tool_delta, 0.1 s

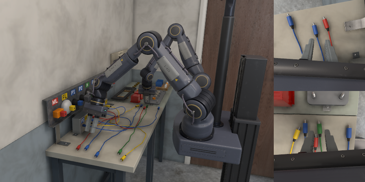R 87 514 1539, 6 91 40, 99 0 -15, 24. L -206 492 1011, -21 91 -35, -86 0 51, 24. Base. Camera 571, 1 28 96, 100 -3 0

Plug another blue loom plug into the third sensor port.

L507493516508500482500 B500500500
